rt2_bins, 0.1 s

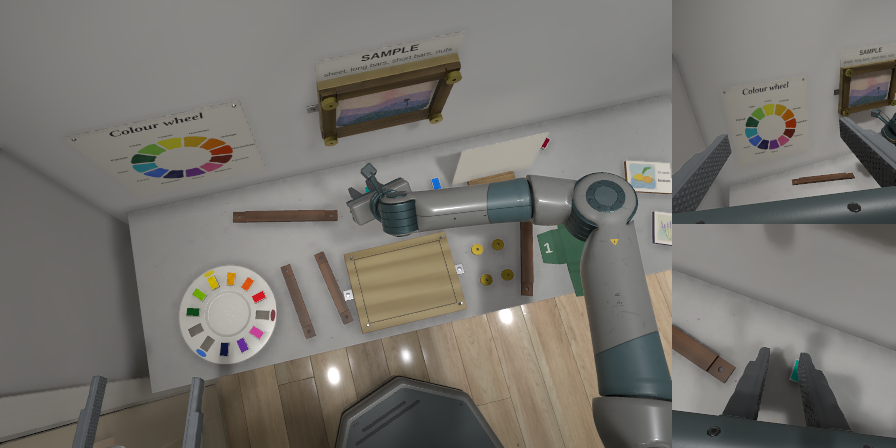R 742 -229 870, 52 -6 -86, -12 -99 -1, 34. L 565 264 1270, 81 -55 -21, -55 -83 6, 128. Base. Camera 465 19 2000, 20 -13 -97, -54 -84 0

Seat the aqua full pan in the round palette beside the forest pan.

0 128 126 123 127 129 120 188 128 128 128 128 128 128 0 128 128 128
